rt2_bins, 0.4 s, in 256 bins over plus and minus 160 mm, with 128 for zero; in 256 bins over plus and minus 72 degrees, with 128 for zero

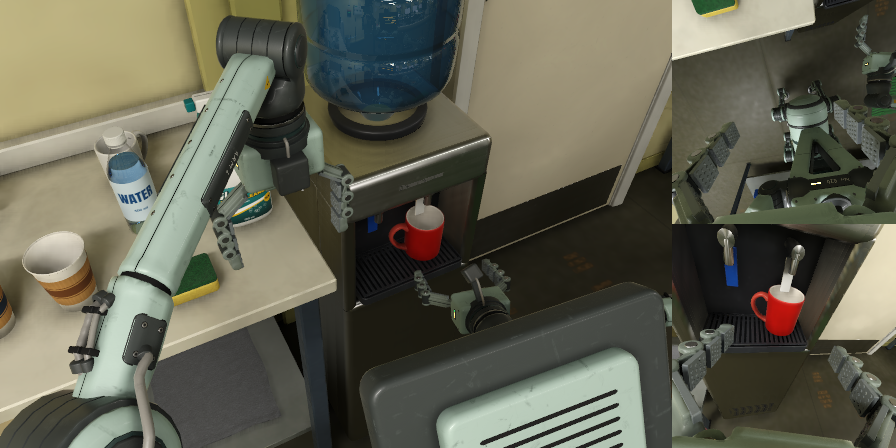R 574 -248 786, 91 -24 -34, -26 -97 0, 116. L 474 82 1112, 0 0 -100, 0 -100 0, 116. Camera 40 210 1587, 65 -28 -71, -43 -90 -3

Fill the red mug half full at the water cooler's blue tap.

0 137 126 125 128 128 128 62 128 128 128 128 128 128 0
